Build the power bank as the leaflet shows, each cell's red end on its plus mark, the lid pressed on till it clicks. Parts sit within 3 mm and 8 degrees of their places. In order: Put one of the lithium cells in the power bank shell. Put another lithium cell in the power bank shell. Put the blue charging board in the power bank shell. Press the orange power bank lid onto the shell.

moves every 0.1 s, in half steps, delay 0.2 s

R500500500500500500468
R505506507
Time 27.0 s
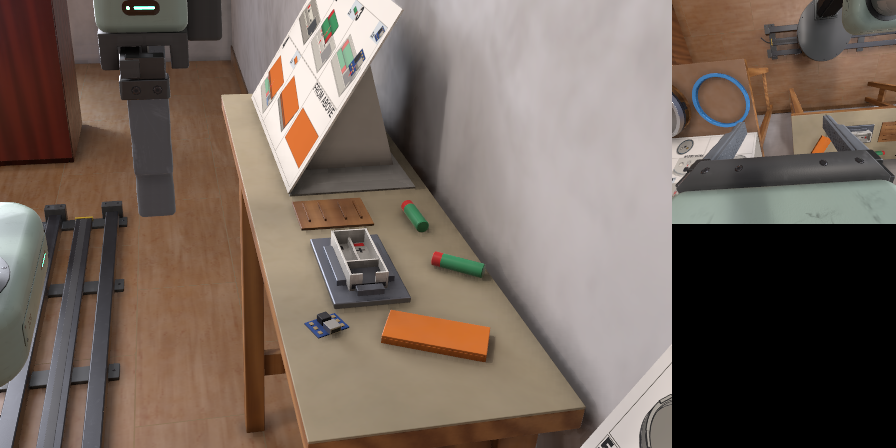C528 R477552362500600499480501598110e408488421

R510512519
R521518540
R534522562
R544524581
R549526593
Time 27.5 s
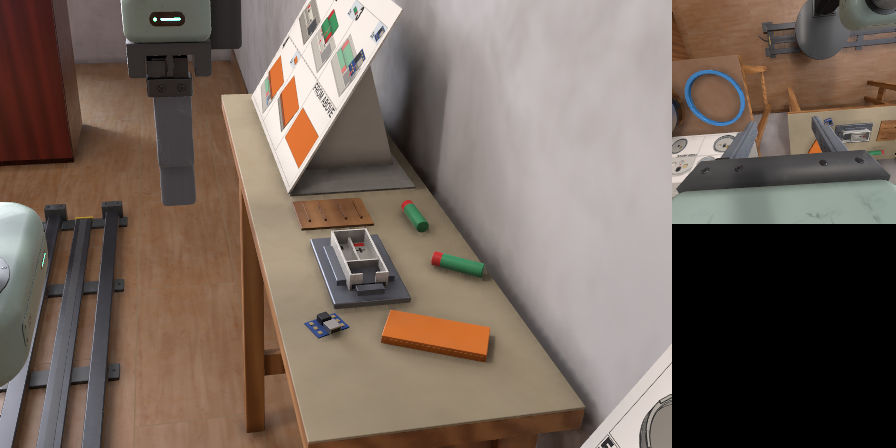C528 R480555369500600499480501598078e408488422

R553528602
R556530610
R554532610
R553530608
R555528608502498500500
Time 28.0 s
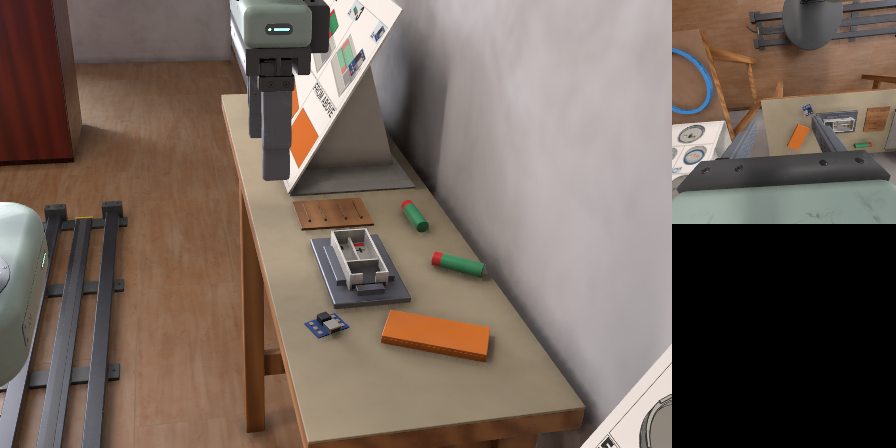C528 R494563396500600499480501598078e410488425

R557528608
R555530608
R554534610
R554538610
R553542606
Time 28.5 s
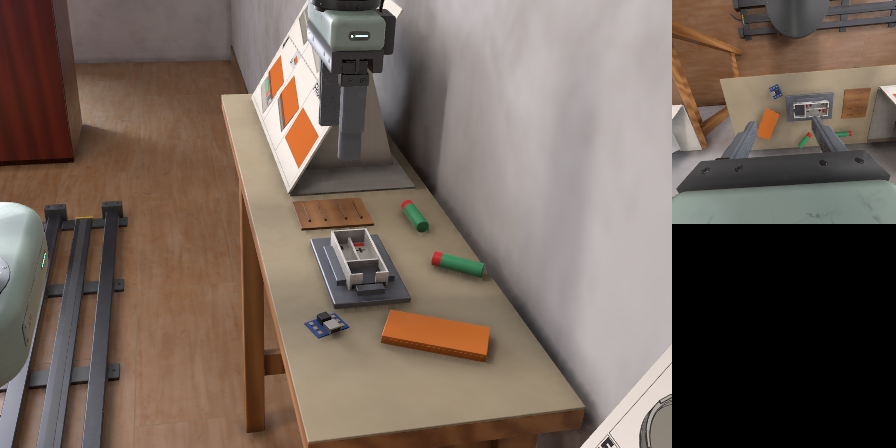C528 R510571426500600499479501598078e421490426

R551544603
R550546601
R551550603
R551558603500498498500
R548568595
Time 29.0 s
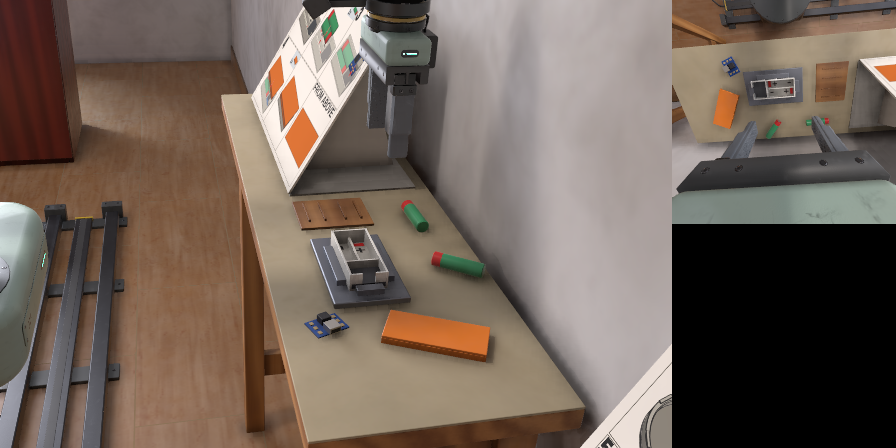C528 R524583455499600499479501598078e439497431

R542576584
R534578564e560552527
R525578543
R515564522
R505546509
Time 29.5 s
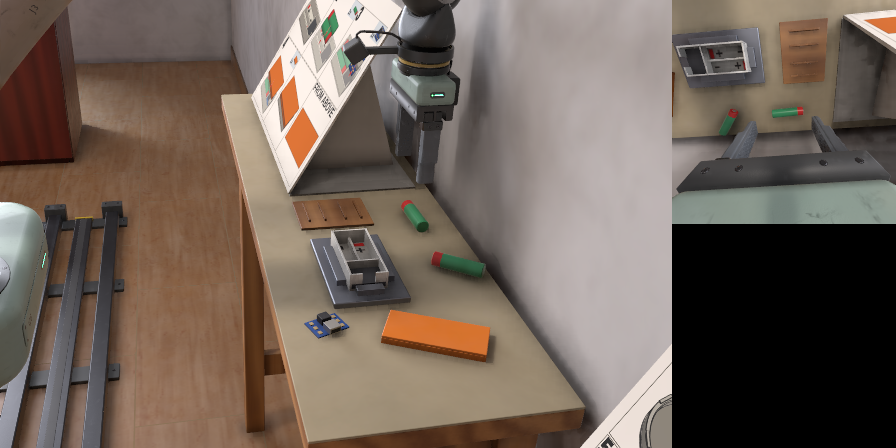C528 R535603477500600499479501598078e458510441

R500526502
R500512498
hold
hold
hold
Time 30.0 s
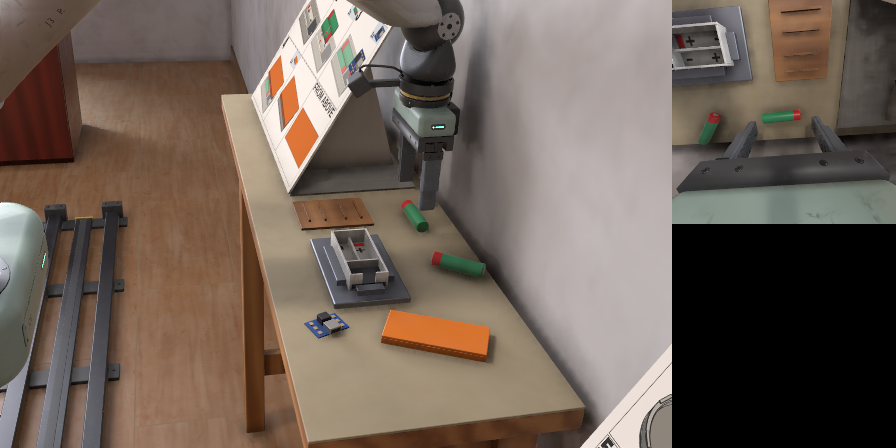C528 R536612479500600499479501598078e463515443

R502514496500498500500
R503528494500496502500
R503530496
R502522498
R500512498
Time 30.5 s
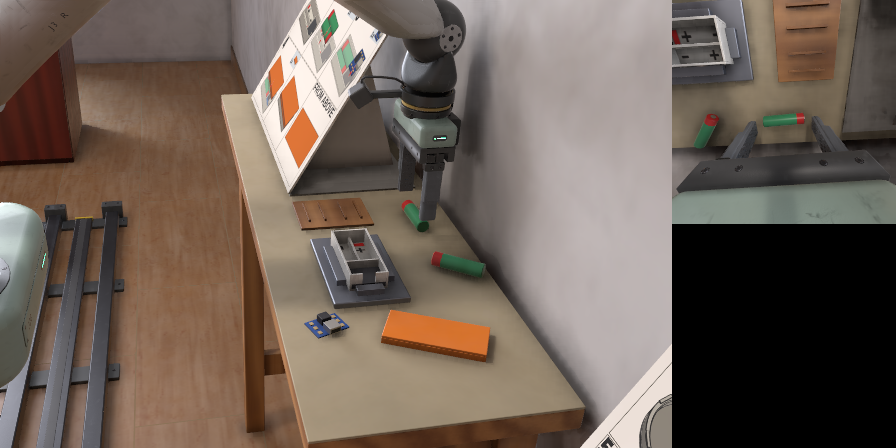C528 R537615478499600499477501597078e464517443

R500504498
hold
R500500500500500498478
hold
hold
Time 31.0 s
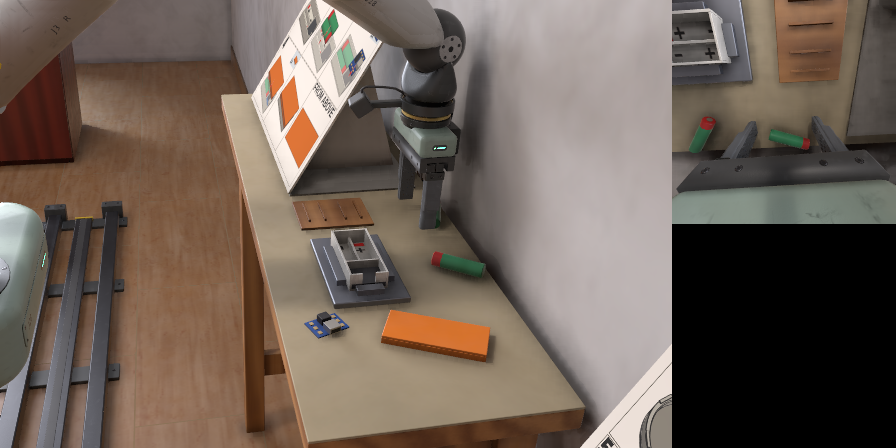C528 R537618478500600499477501597076e465518443

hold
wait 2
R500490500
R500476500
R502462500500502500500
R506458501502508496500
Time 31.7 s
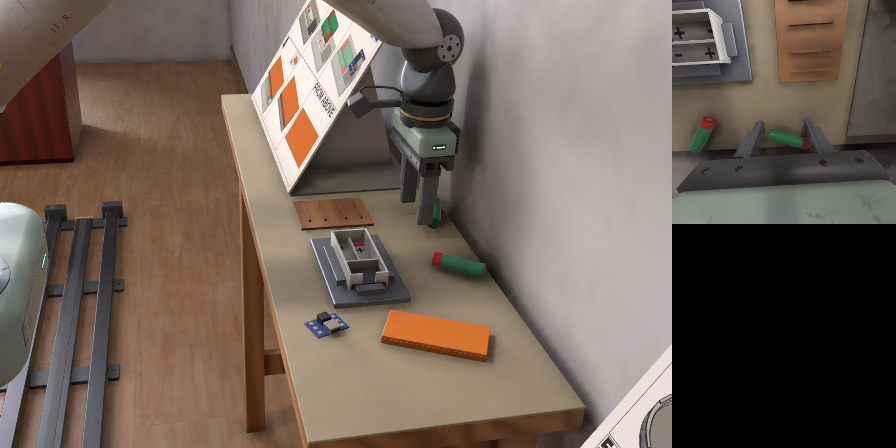C528 R537618478500600499477501597056e464517443

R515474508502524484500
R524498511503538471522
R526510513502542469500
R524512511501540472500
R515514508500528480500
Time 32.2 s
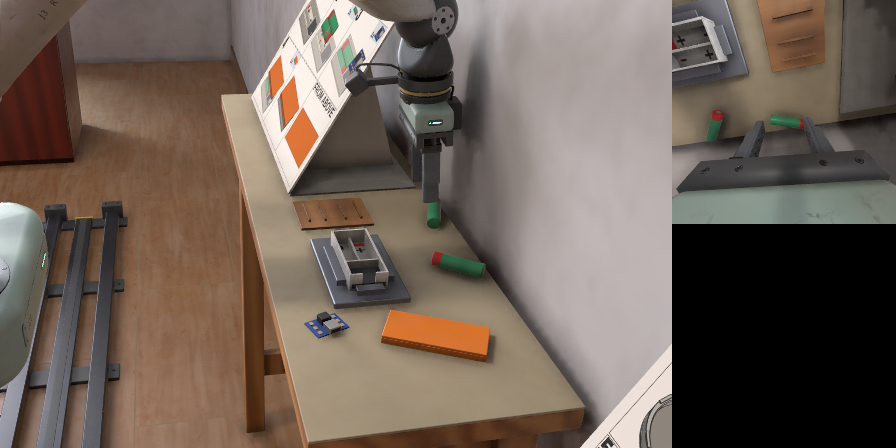C528 R539610479509600499490501599056e459513445

R507516505499514488500
hold
R500506502
R500502500500500500500
hold
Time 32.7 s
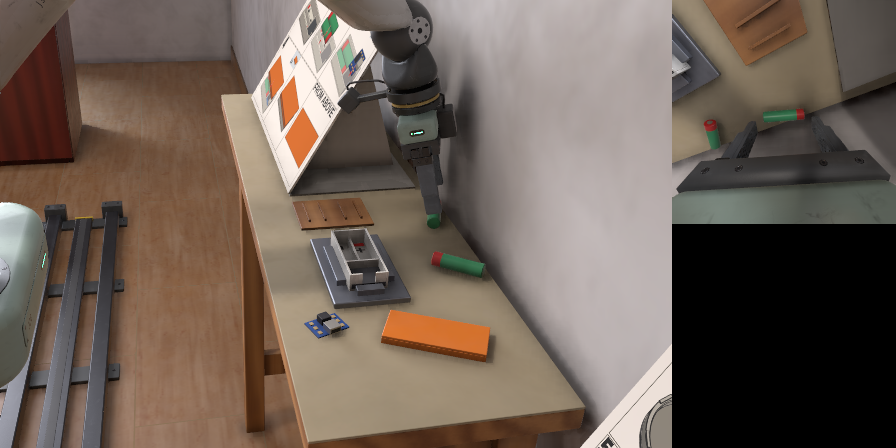C528 R543614481527596495516501599078e457512452

hold
R500508500
R500518500
R498520500
R498514500
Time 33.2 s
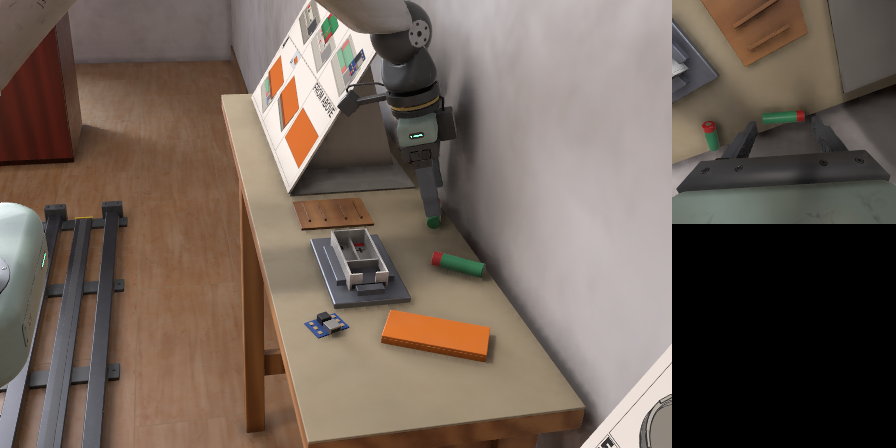C528 R543615481527596495516501599078e457512452

R500508500
R500504500
R500502498
R500502498500500500478
R500500500
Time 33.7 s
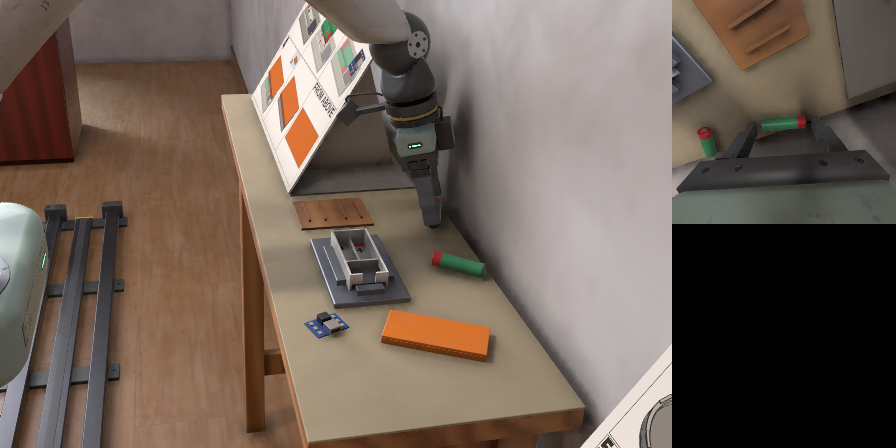C528 R543618482527596495516501599078e458513453

hold
hold
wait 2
R498484498
R495468495500498502500
R481458478499494506500
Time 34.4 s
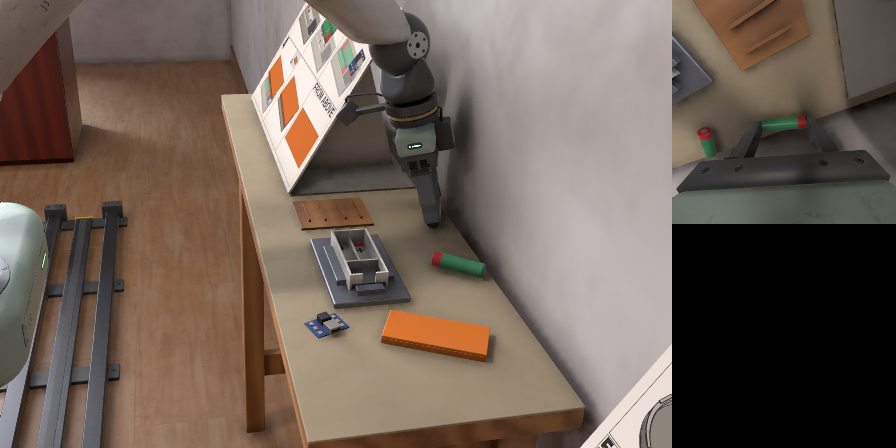C528 R543618482527596495516501599064e458513453

R469458459497488510500
R450464437496480517500
R438474423492476521500
R433482415490474521500
R434488417490476521500
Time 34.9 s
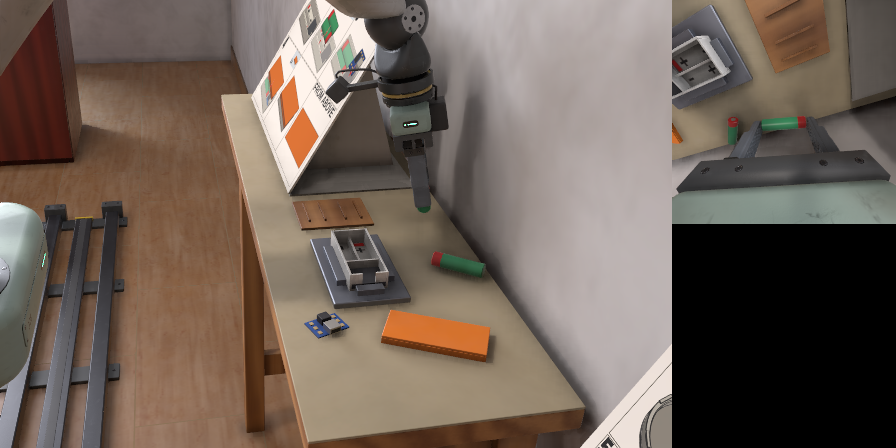C528 R536608473520598495507503600064e452506445

R443498424492478519500
R452506439492482515500
R469512457493488511500
R485514476497494506500
R495510491
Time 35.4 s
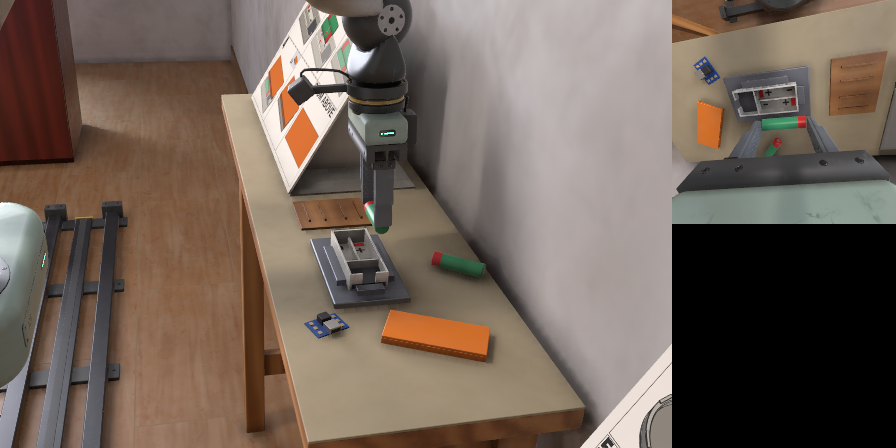C528 R521606453505599491485510598064e444500435

hold
hold
hold
hold
R500504500
R500508500
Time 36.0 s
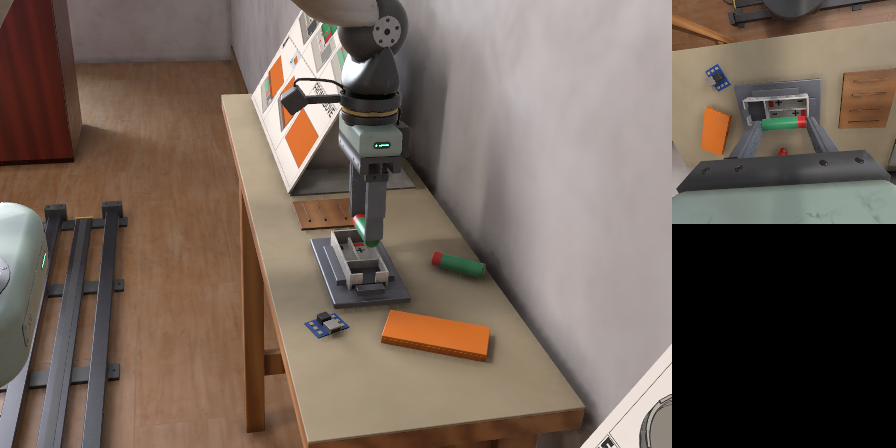C528 R518608449502599489481511598064e444500435

R498510500
R498510500
R498508502
R498506504
R498504504504498502500
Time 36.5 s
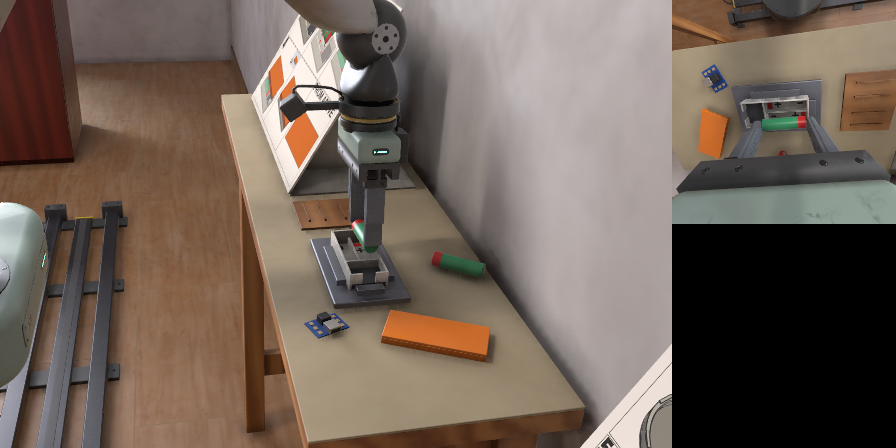C528 R518610449502599489481511598064e445501435

R500506502508498501500
R502508498512500501500
R500508500512500503500
R500508498510500503500
R500508498
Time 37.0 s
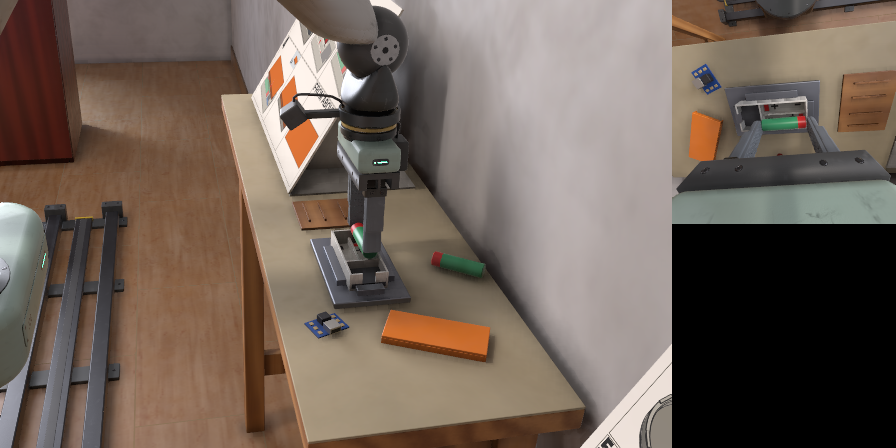C528 R518612449501600496480505598064e446501433

R498506498
R498504500
R500502500500500500514
R500502500500500500506
R500500500
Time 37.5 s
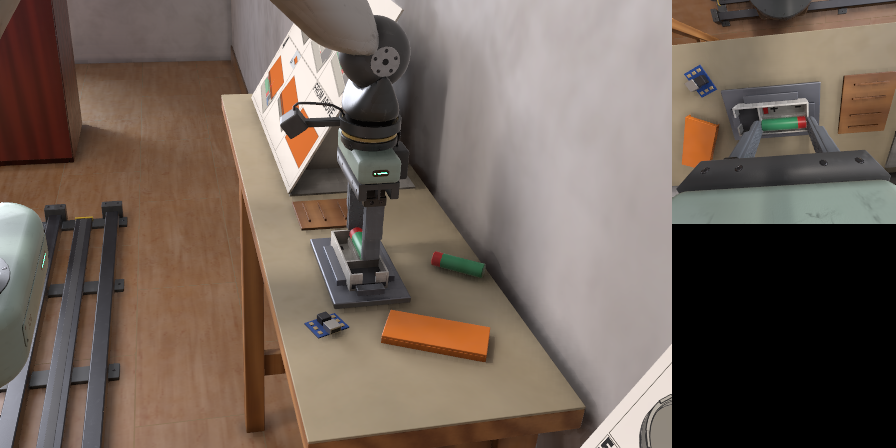C528 R517614449500600499480501598064e447502431

hold
hold
hold
R504488500500498500500
R512476499500492498500
R528478497503476492500
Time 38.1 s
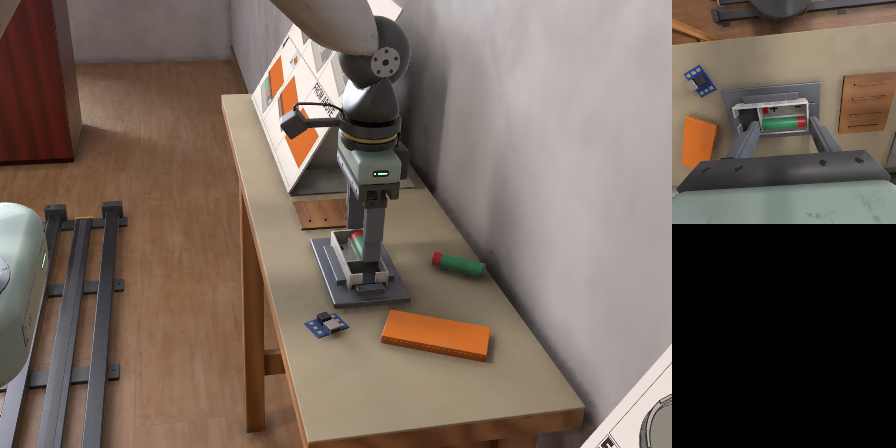C528 R517614449500600499480501598070e447502431

R546490495505458487508e511506473
R560496493506446485500
R570500492510438485500
R572504495512436484500
R568506496514438484500
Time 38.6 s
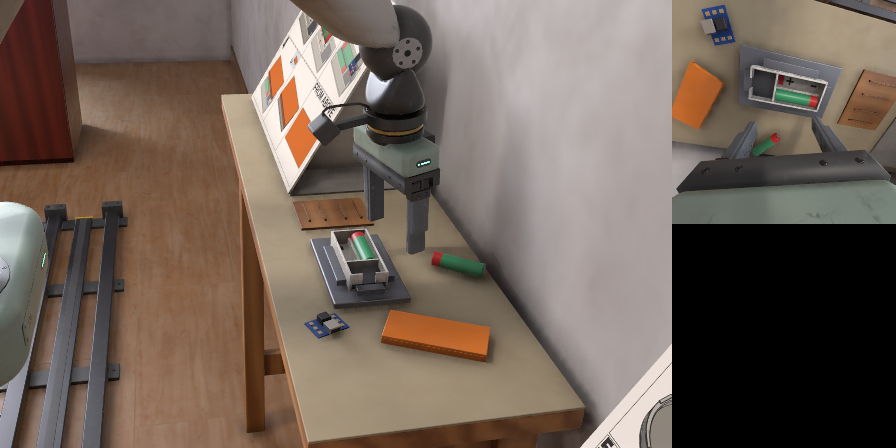C528 R529610448509599505448501585078e449503426

R560508497513444488500
R550512496511454491500
R532518500509470493500
R518516500505484495500
R508510501
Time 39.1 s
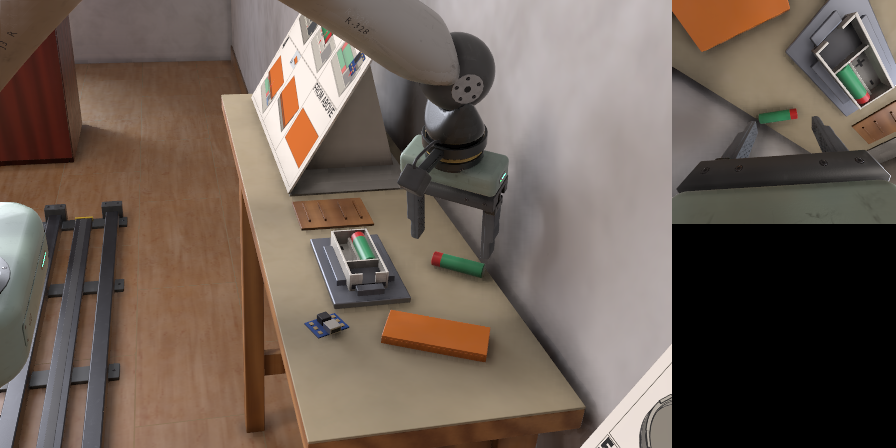C528 R545612447513597522413501549078e460514413

R502504500500498500500
hold
hold
hold
R500510500
R500518500500498500500
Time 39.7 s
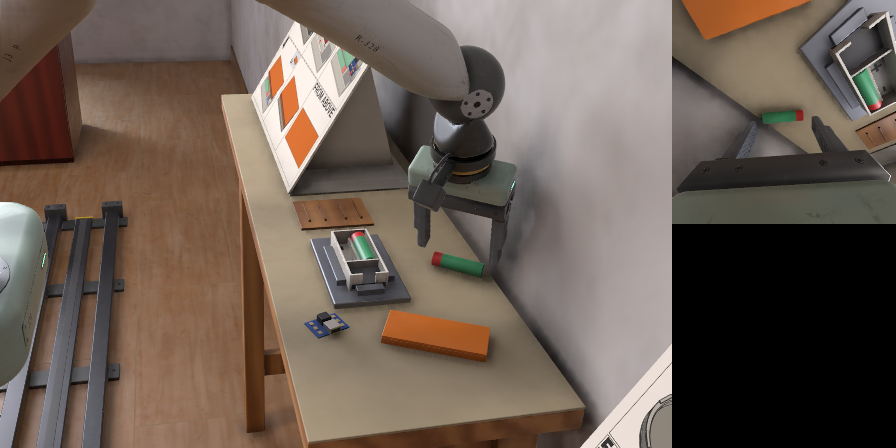C528 R547614447513596524410501544078e462517410

R500520500
R500514498
hold
R500502500
R500500500500500500478
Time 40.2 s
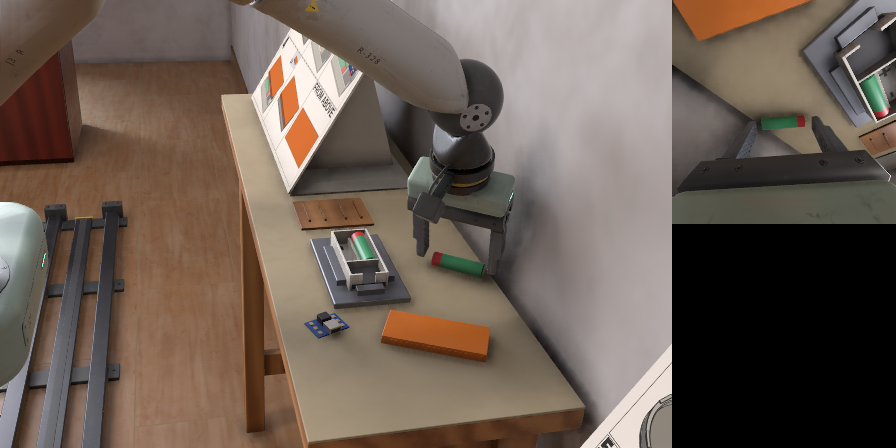C528 R547618447513596524410501543078e464519410

hold
hold
hold
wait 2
R498486500500498500500
R496472502500492500500
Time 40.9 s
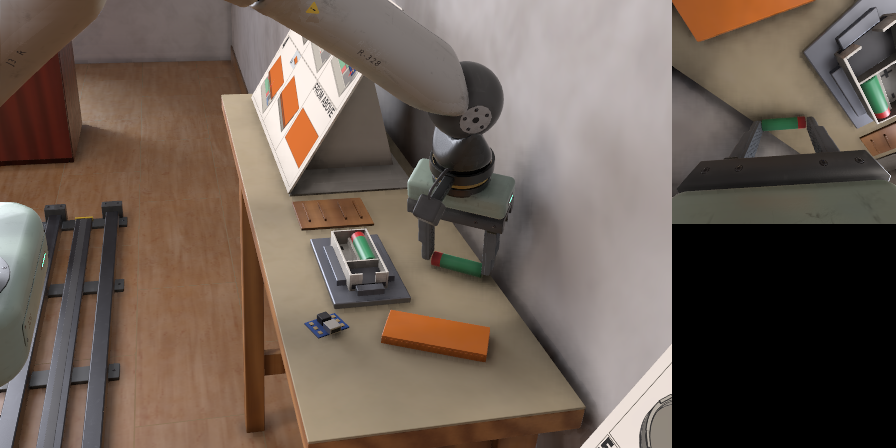C528 R547618447513596524410501543064e464519410

R486466502498474502500
R474468501495456505500
R462472503493440505500
R458478503493430505500
R456484501490424503500
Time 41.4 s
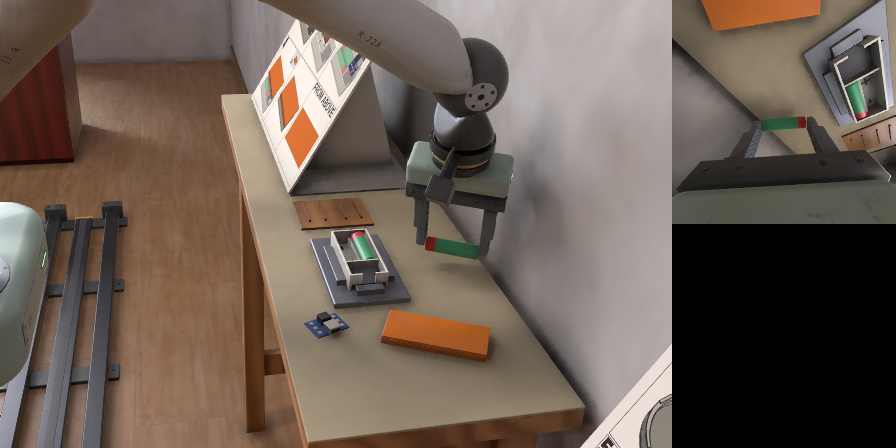C528 R545612447508597525405500530064e462517409

R456488503490424501500
R456490503490424501500
R458492501490424499500
R460494499490424497500e490490497
R462494499489424495500e485488496
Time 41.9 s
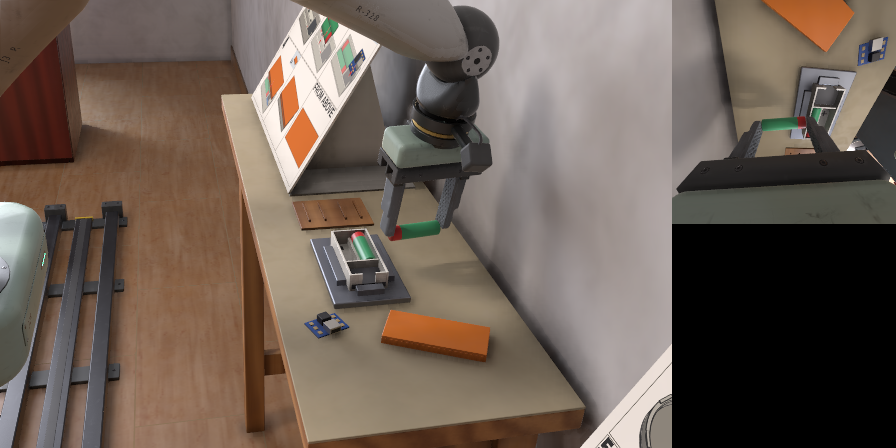C528 R533607448492598515407498463064e460516408

R464496498491424495500
R462496501491422493500
R464500500493424493500
R466500502495428493500
R470502502495436493500
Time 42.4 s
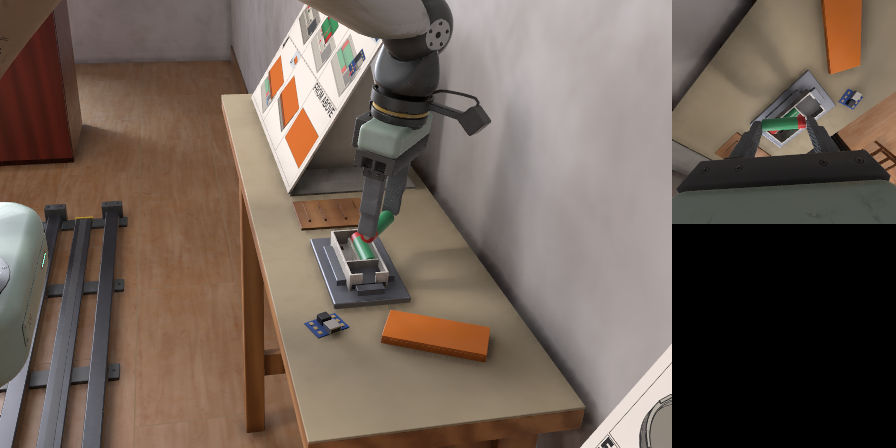C528 R521606448491600497462494408064e455512407

R476506501497446494500
R484510500500464496500
R492510499500480498500
hold
R498504500500498500500
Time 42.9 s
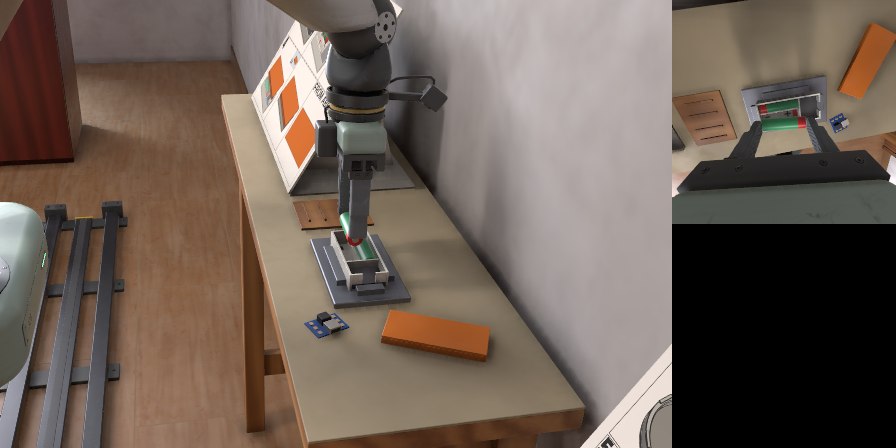C528 R514607448501600491516491402064e449507405

hold
hold
hold
R500502500
R500508500
R502510500
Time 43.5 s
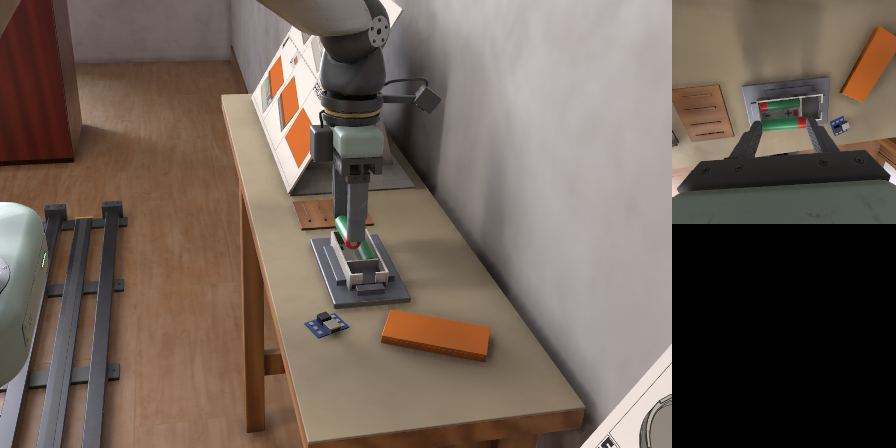C528 R513608449502600491520491402064e449507405

R502510502
R500508502
R498506504502500500500
R498504504504500500500
R498506504508500501500
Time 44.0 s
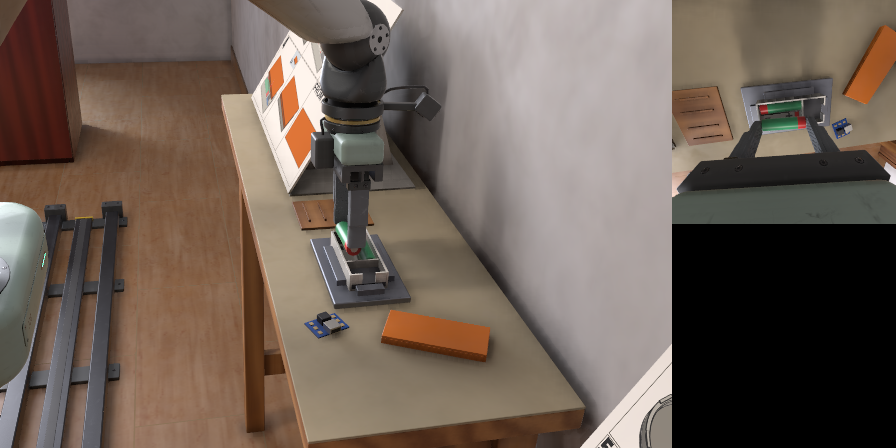C528 R514610449502600491519491402064e450508405

R500508502512500503500
R500508498512500503500
R500508496510500503500
R500506498
R502506498
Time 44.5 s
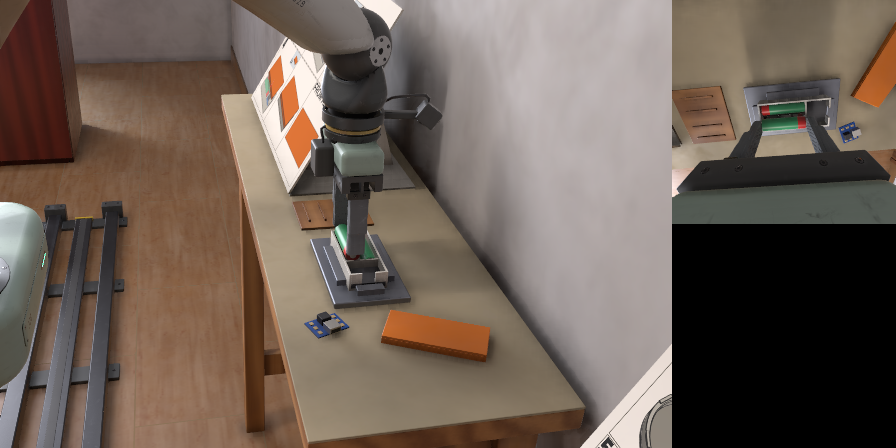C528 R513612449501600499520499402064e450510401

R500504500
R500504500500500500514
R500502500500500500506
hold
hold
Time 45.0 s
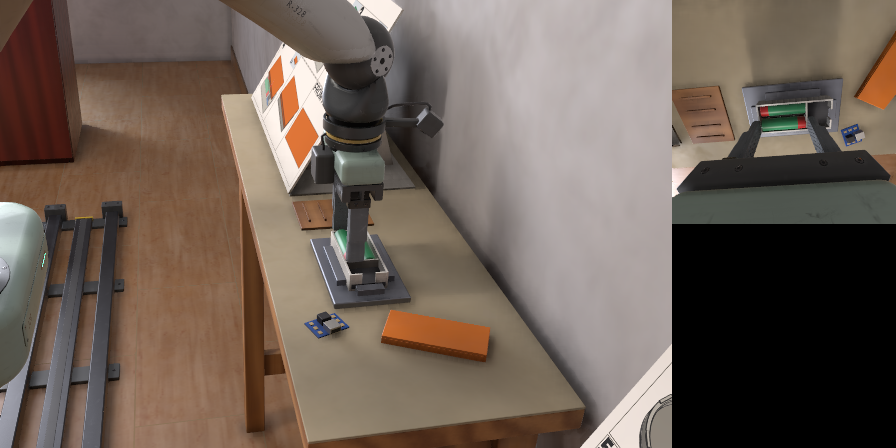C528 R513614449500600501519501402078e451511400

hold
hold
R500488496500502500500
R499476492500508500500
R495478478500526500500
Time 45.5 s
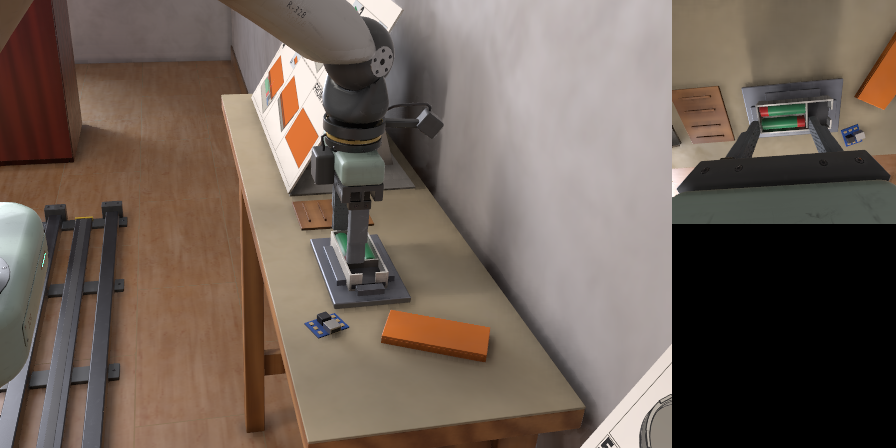C528 R513614449500600501519501402070e451511400

R493486461500544500460
R490492447500556500460
R487498441500564500465e467480494
R486502437500568500500
R488504435500568500500
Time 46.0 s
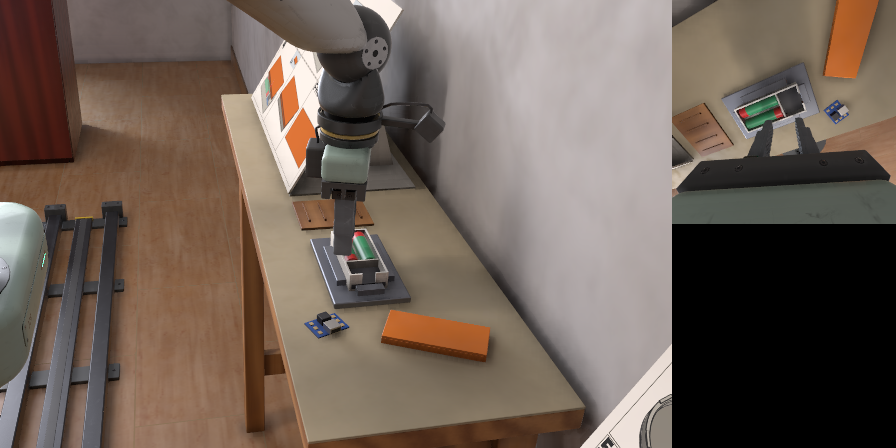C528 R512609439500600501483502401030e444506400

R488506437498568500500
R489508439500566500500
R492510447500556500500
R493512455500546502500
R495516472500530502500
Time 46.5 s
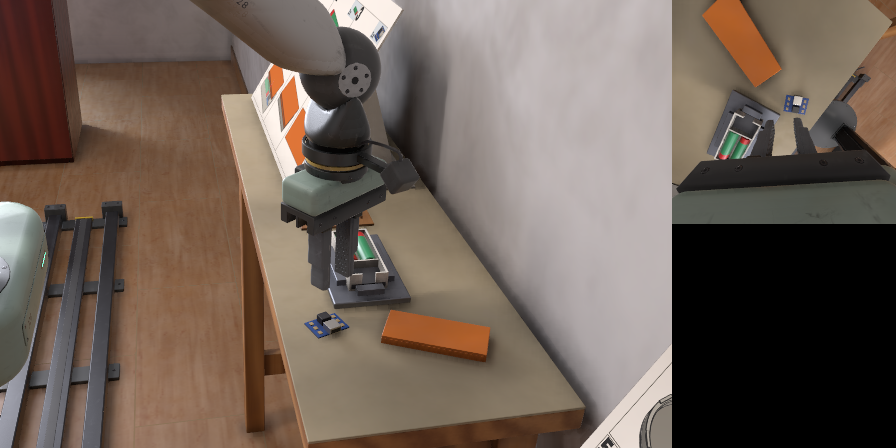C528 R509611423501600501431502427027e437502400

R496518484498516500500
R500512496
R502504498500502500500
hold
R500500500
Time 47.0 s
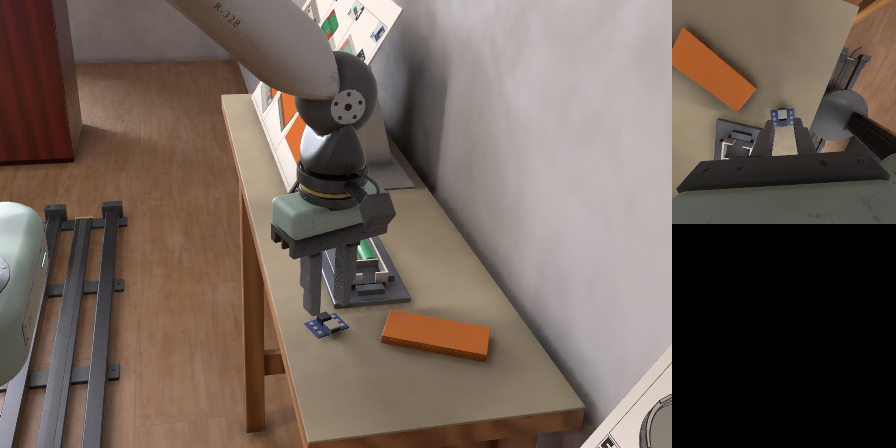C528 R508614416501600500415501447027e437502400

hold
hold
hold
R500514502
R500526504
R500528504
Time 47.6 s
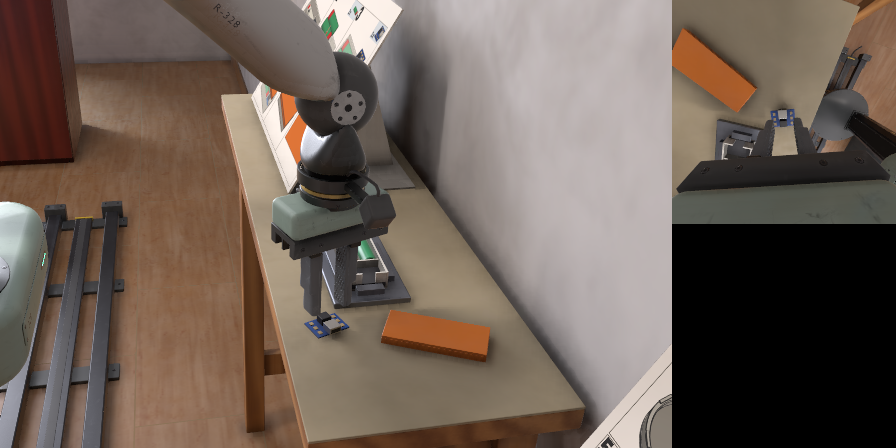C528 R508614416501600501415501448027e437502399

R500522502
R500512500
hold
hold
R500500500500500500480
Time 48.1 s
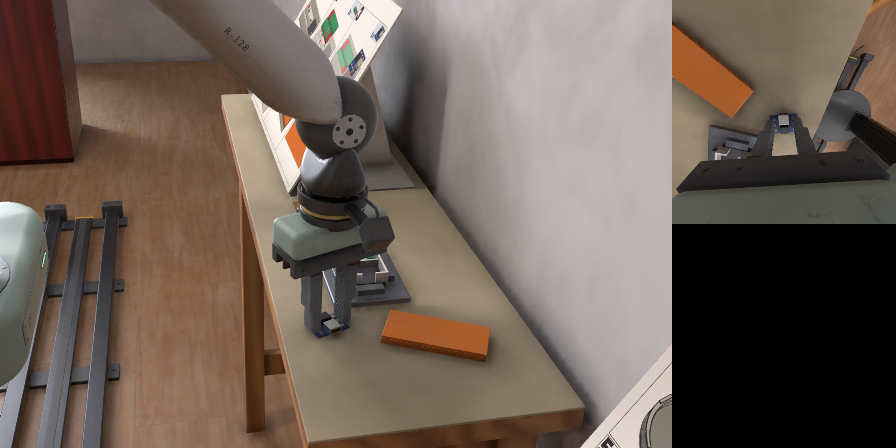C528 R508620417501600501415501448027e440504399

hold
hold
hold
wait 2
R500486500
R502468502
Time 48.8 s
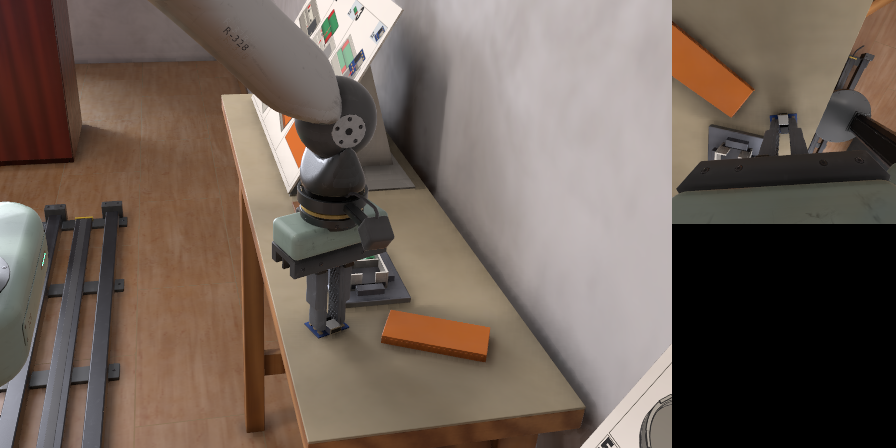C528 R508620417501600501415501448013e440504399

R508450513504508498500
R516442530508516497500
R529450555512528497500
R539466572516536496500
R541486570515536494500
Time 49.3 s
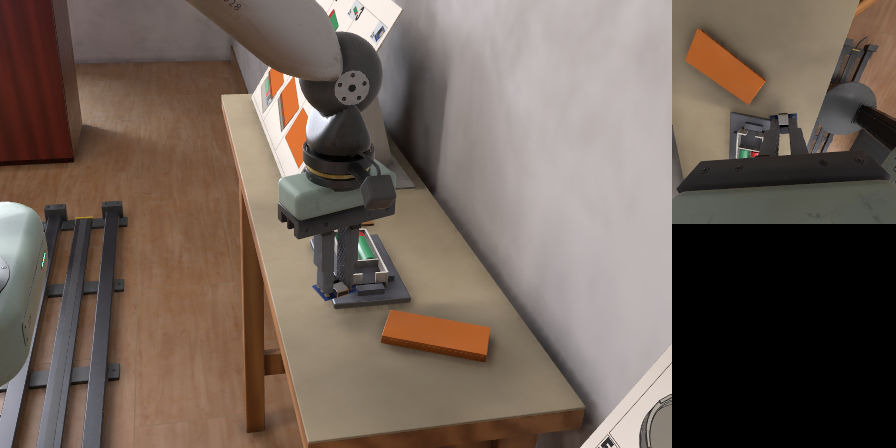C528 R510609421503600504411505455013e436501401

R533502554513530492500
R520516534509520495500
R510520517506510497500
R505514505
hold
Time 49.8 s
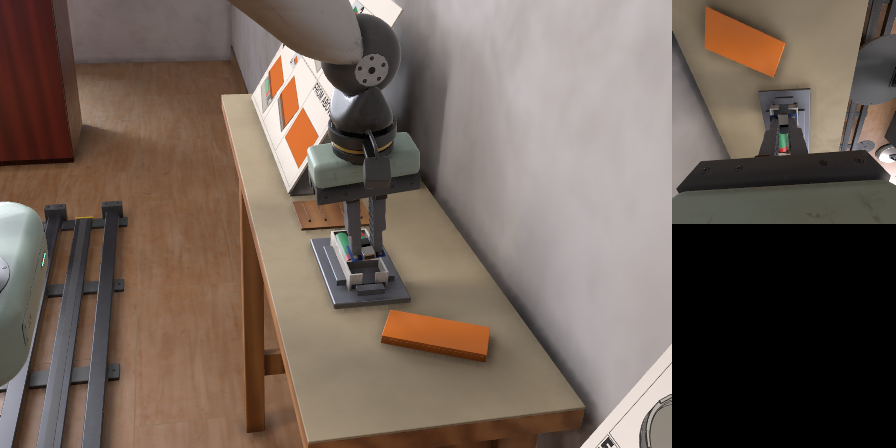C528 R518608435510599514403512481013e440502405

hold
R500502500
hold
hold
hold
R498502500
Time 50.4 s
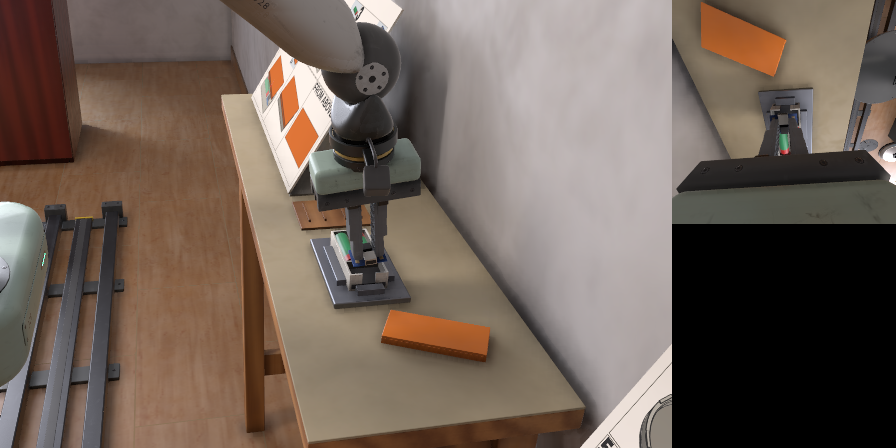C528 R519610436510598514402513482013e441502405

R500506502500500498500
R500510502
R500512500498500500500
R500510500
R500506500
R500502496
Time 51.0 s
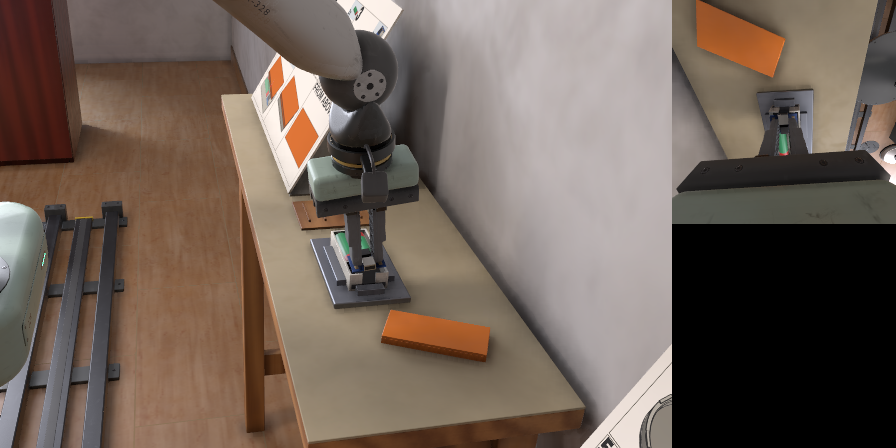C528 R519612436511598514403513482013e442503405

R498500496
R498502496
R500504498493500505500
R500506498485500510500
R500510500483498510500
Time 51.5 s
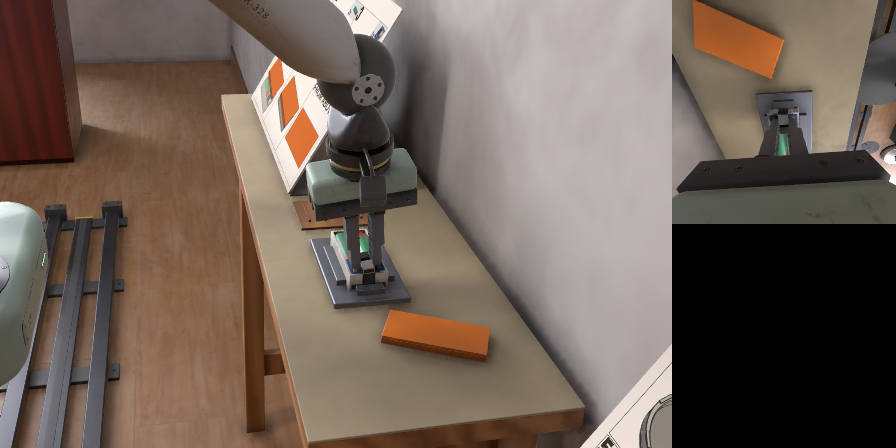C528 R518613436511599513402513482013e442503405

R500510500485498510500
R500510500489500507500
R500510500493500505500
R500508500
R500506500
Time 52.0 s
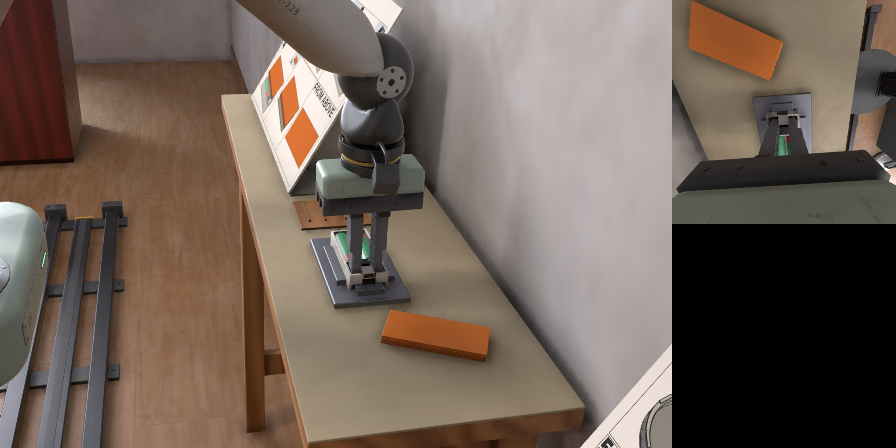C528 R518615436502600500402502480013e447505410

hold
R500502500500500500515
R500500500500500500504
hold
hold
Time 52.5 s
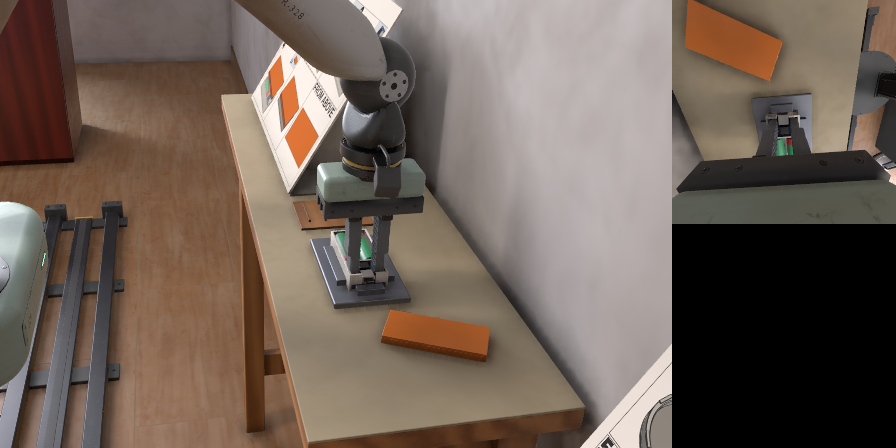C528 R518616436501600500402501480020e449505411

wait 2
R500488502
R500474502
R500460498500504500500
R501454494500512500500
R510466487500532500500
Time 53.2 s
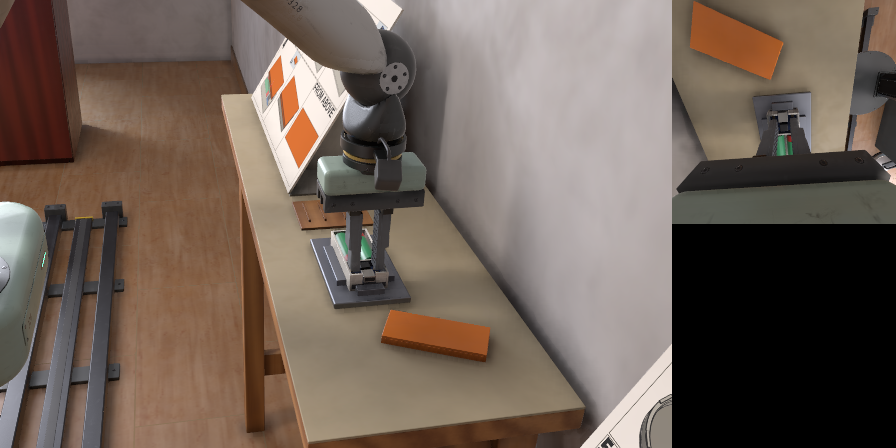C528 R518614436501600500402501480017e447504411

R518486480500554500540
R523498473500568500540e510506501
R524500469500576500540
R524502467500580500511
R524504469500580500500
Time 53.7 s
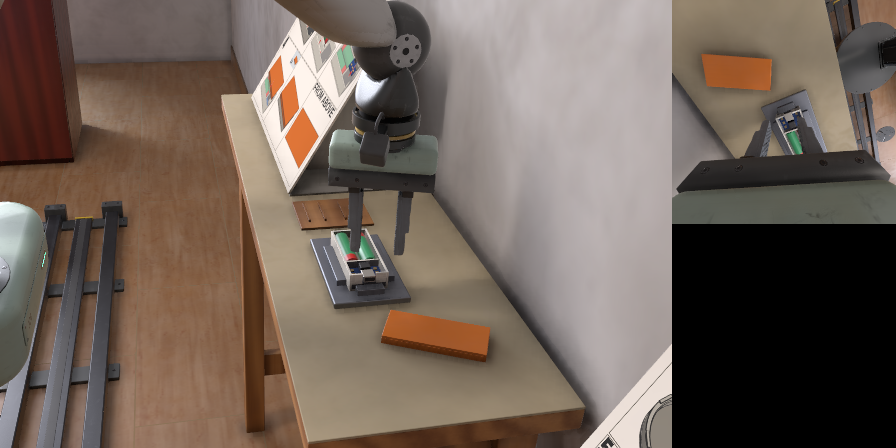C528 R522606432501600499402502518053e445503412

R524506467500578500500
R524508465500578500500
R524508467500578500500
R524510469500578500500
R525514471500578498500
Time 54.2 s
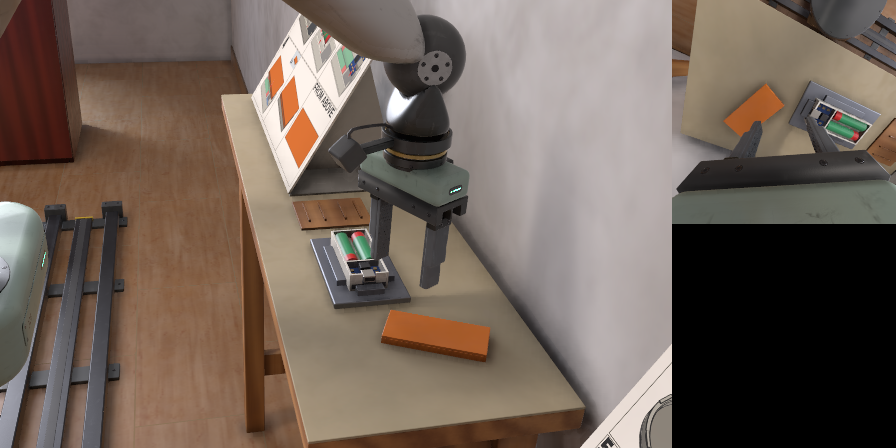C528 R528607423500600499441501581064e450505414

R522518469500576498500
R519520472500566500500
R515522478500554500500
R510522485500536500500
R505522491500518500500
